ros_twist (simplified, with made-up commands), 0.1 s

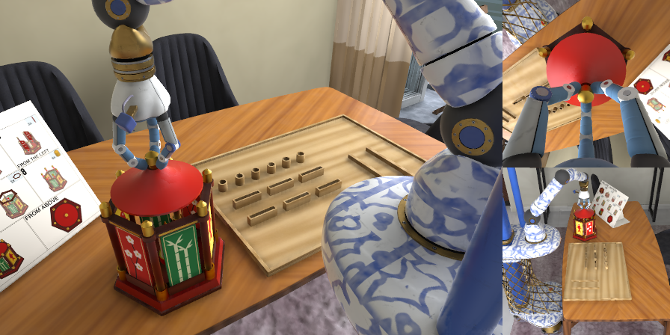R 404 345 1004, -2 0 -100, 86 50 -2, 17, tips 0 -18 145, 14 8 145, -13 8 144. Base. Camera -162 483 1366, 71 -42 -57, -52 -86 -1

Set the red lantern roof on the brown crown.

twist: {linear: {x: -0.001, y: 0.000, z: -0.025}, angular: {x: 0.00, y: 0.00, z: 0.00}}
gripper: {position: 0.002}
thumb: {thumb_x: 0.000, thumb_y: 0.000, thumb_z: 0.000}
index: {index_x: 0.000, index_y: 0.000, index_z: 0.000}
middle: {middle_x: 0.000, middle_y: 0.000, middle_z: 0.000}
cmd_vel: {linear: {x: 0.000, y: 0.000}, angular: {z: 0.00}}
